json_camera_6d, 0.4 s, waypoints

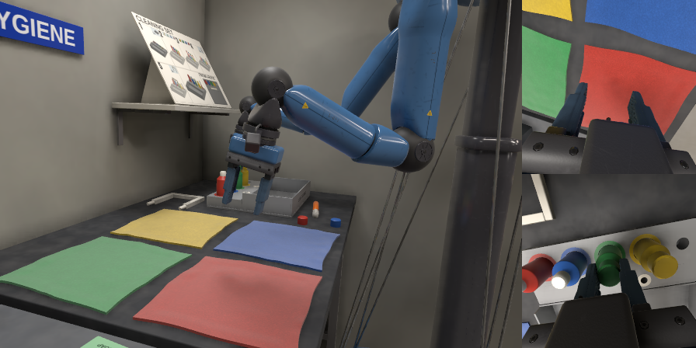R -87 -29 1302, -21 95 22, 30 -15 94, 29. L -35 55 683, -24 94 22, 92 30 -25, 56. Base. Camera 312, 4 -99 -17
{"right": {"position": [-0.087, -0.029, 1.302], "rotation": [-0.931, -0.262, 0.256, 0.301, -0.147, 0.942], "gripper": 0.029}, "left": {"position": [-0.035, 0.055, 0.683], "rotation": [0.300, -0.146, 0.943, 0.922, 0.298, -0.248], "gripper": 0.056}, "base": [0.000, 0.000, 0.000]}

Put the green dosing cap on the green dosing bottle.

{"right": {"position": [-0.087, -0.027, 1.302], "rotation": [-0.931, -0.261, 0.257, 0.300, -0.143, 0.943], "gripper": 0.045}, "left": {"position": [-0.035, 0.055, 0.683], "rotation": [0.300, -0.146, 0.943, 0.922, 0.297, -0.248], "gripper": 0.056}, "base": [0.000, 0.000, 0.000]}
